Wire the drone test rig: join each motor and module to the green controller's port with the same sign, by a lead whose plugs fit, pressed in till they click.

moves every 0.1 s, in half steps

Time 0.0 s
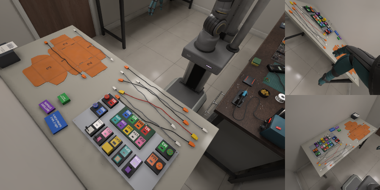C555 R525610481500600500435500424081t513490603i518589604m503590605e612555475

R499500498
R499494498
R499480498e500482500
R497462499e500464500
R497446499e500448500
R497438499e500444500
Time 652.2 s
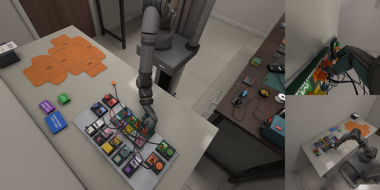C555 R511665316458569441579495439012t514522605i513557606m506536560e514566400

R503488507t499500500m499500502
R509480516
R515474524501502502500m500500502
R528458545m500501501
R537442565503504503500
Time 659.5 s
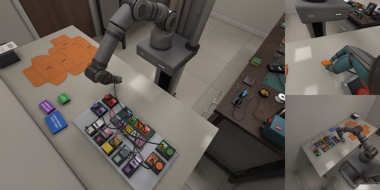C555 R468662386470581550594533504005t515528604i513551606m505538552e495571408

R513460484459512557500t500513496i503486495
R512464482457512556500t500510497i502489496
R511468480454510555500i501489497
R509472476451510552500
R509474474448508546500
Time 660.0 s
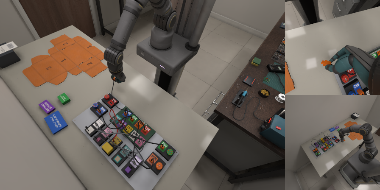C555 R469655381440575529573566481005t515527605i513552606m505538552e510551418

R509476474444508542500
R508478473442504536500
R506482473441502530500
R503484472440500522500
R503488471439498515500
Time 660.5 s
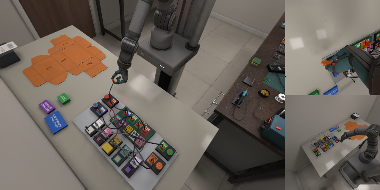C555 R470650375423563503554568450005t515527605i513552606m505538552e521544427

R501490471437496510500
R499492468437492505500
R497494468440490498500
R496496467445486489500t500512496i502487495
R496500467450484480500t500511497i502488496
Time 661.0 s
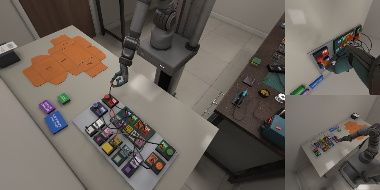C555 R470648367422556473555542428005t515527605i513552606m505538552e518543431

R495502467455480472500t500510497i502489497
R492508466461476465500t500513496i502487496
R488512466467472460500t501515495i503485495
R488524466474470459500t501517494i503483494
R485538465482474464500t501519493i503481492e413560485
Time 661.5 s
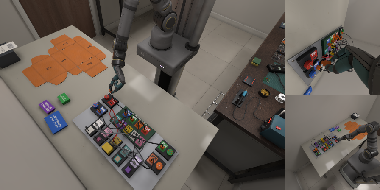C555 R469650359443561445572506431005t515527605i514551606m505538552e503550429

R486548469488480472500t500512496i501487495
R489548474495488485500t500510497i501490497
R493540483
R496526491
R498514496
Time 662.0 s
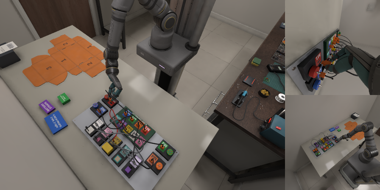C555 R468659354456565438579494438005t515527605i513552606m505538552e492560426

R497504499500500500500
hold
hold
hold
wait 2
R500506500
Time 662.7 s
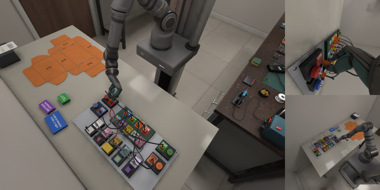C555 R467660353456565438579494438005t515527605i513552606m505538552e491560425

R500512500
R499508498501498497500
R497500499505496496500
R497496499505496496500
R497496497
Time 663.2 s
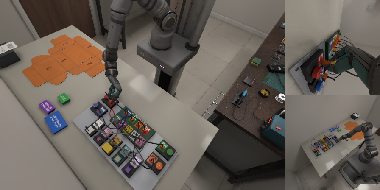C555 R467661353458567438579493440005t515527605i513552606m505538552e491561425

R499500498
R499504498
R500506500
R500506500
R500506500498502496500
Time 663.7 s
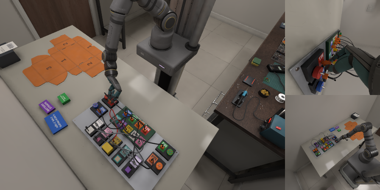C555 R467662353459567438580493440005t515527605i513552606m505538552e490562424

R498508501497502497500
R498506501497502497500
Rt502512496i502487496
Rt503514495i503485494
Rt503516495i503483494
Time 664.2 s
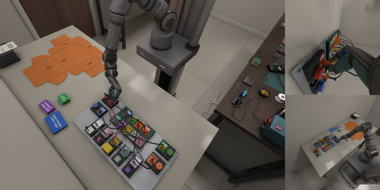C555 R467662353459567438579491439005t514527604i513552606m505538552e489563424

Rt502518494i503481493
Rt502520492i503480492
Rt503521492i504479492
Ri504479491
R497504499499502498500t504526488i506473487
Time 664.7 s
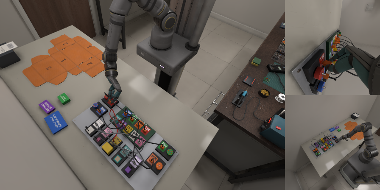C555 R467662353459567438579491439004t515528604i513551606m505538552e489563424

R496508500497506497500t504527487i506472486
R496512502493508494500t504528487
R494514502492506491500t504527487
R494514502491504489500
R494512502492502491500
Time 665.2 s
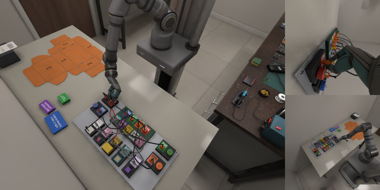C555 R466663353460565435576484437003t514529604i513552606m505538552e487565425

R496512502
R499510498503500501500
R500510496509500507500
R504510494514500512500
R504510494514500512500
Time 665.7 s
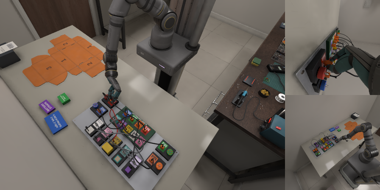C555 R466663353458566437576488436003t513529604i513552606m505538552e488565425

R504512494510500509500
R500512496503500503500
R497512499496500495500
R496512502491500489500t508526488
R494512502489500485500
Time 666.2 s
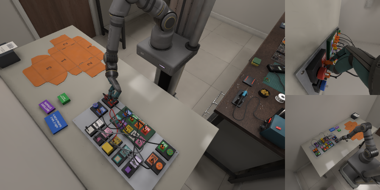C555 R466664353458565436576486436003t513529604i513552606m505538552e488564425

hold
R497512499498500496500
R498510496505500502500
R500510496509500507500
R503510497
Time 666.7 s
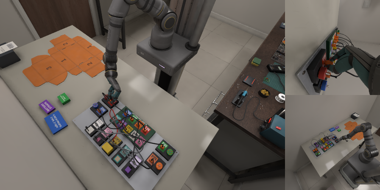C555 R466664353459565436576486437003t513529604i513552606m505538552e487565425

R503510497506500504500
R501510497
hold
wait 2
R501508497503498503500
R501504497507494506500
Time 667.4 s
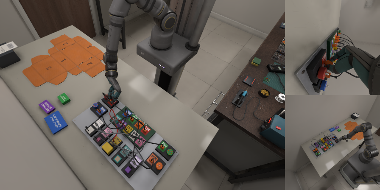C555 R466664353458566437577489437003t514529604i513552606m505538552e488564424

R501502497510492509500t508527487
R501500497511492510500
R501500497510494509500
R501500497508496508500
hold
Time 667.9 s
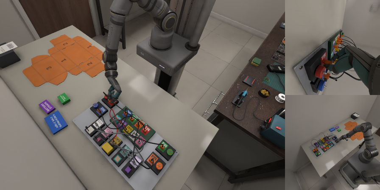C555 R466663353456567440580498440004t517528604i513551606m505538552e490562424

R500502500503500503500
R500504500t503527487
R502506499
R502508499
R502508499499500498500
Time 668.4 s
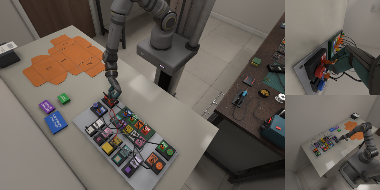C555 R466663353456567440580499440004t517528604i513551606m505538552e491562423

hold
hold
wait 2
R499502498t503525489i505475489
R500498500t503524490i505476490
R500494500498500496500t503523490i505477490
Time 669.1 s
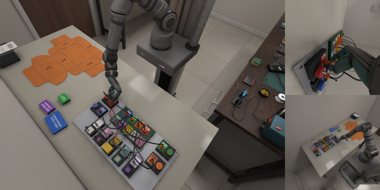C555 R467663353456567440580498440004t517528604i513551606m505538552e491562424

R500492500498500494500t502522491i504478490
R502492499497500493500t502522491i504479491
R502490499497500493500t501521491
Rt499515495i502485494
R500496500t497509498i501490497
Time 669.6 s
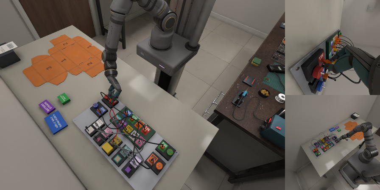C555 R467661353459567439580494440004t519528604i513551606m505538552e491562424

hold
hold
Rt499511497
hold
R500500500
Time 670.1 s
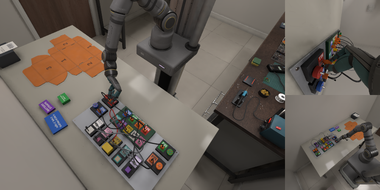C555 R467661353459567438580493440005t518527605i513551606m505538552e491562424

hold
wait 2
R500500500501494506500t498510497
R500500500501488513500
R500500500503484518500
R497500499504482520500
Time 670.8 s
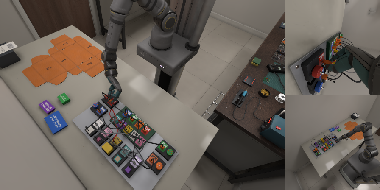C555 R467662353459566437583498444005t517527605i513552606m505538552e491561424

R497502499504484520500
R496502500503486516500
R498502501502492510500
R498500501502496506500
hold
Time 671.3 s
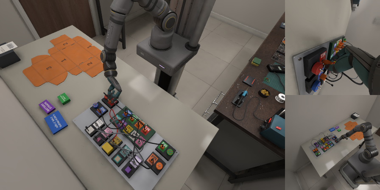C555 R467662353458563435587509452005t517527605i513552606m505538552e492561423

hold
hold
R501500502497500499500
R501502502494502501500
R501504502
R501506502496502500500
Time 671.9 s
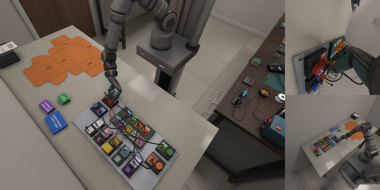C555 R467662353457561434587508451005t517527605i513552606m505538552e491561423

R500506500497502497500
R498506501496504495500t498510497
hold
R498504501t499512496i502487496
Rt500514495i503485495
